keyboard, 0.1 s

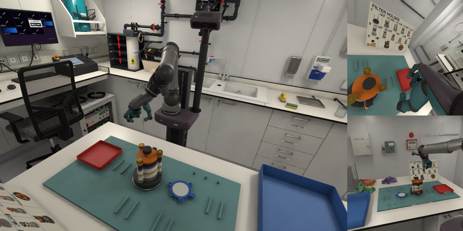R -128 386 635, 0 100 0, -95 0 -32, 26, tips 17 19 106, 16 76 107, 6 44 75, -10 40 66, -22 39 59. Base. Camera 661, 3 47 88, 100 -6 0

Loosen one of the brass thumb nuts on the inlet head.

> d5 f7 s6 e1 x9 thumb 0 9 -2 index 1 -7 -3 middle 0 0 -3 ring 0 0 -2 little 1 0 -2
